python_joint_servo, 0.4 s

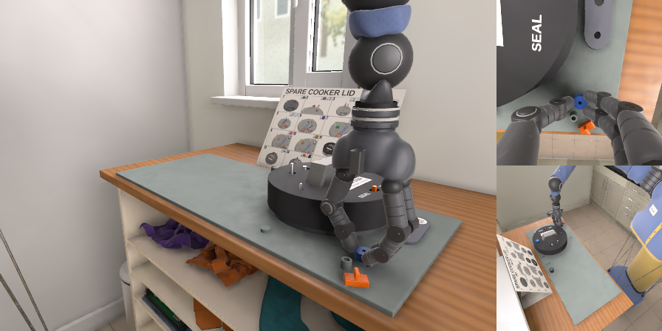R joints 115 53 -132 110 -65 6 -145, 702 -411 36, 1 -2 -100, 31 -95 2, 14, tips 0 -20 176, 15 16 177, -15 16 178. Torso joints 718. Base. Camera 362 -701 278, 43 86 -27, 89 -45 -1
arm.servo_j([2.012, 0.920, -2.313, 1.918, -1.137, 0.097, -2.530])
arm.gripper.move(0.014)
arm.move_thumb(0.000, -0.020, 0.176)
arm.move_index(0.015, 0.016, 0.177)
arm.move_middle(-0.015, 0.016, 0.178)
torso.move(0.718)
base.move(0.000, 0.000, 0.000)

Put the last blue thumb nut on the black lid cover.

arm.servo_j([2.048, 0.916, -2.229, 1.960, -1.224, 0.140, -2.578])
arm.gripper.move(0.000)
arm.move_thumb(0.000, -0.014, 0.174)
arm.move_index(0.015, 0.012, 0.176)
arm.move_middle(-0.015, 0.013, 0.177)
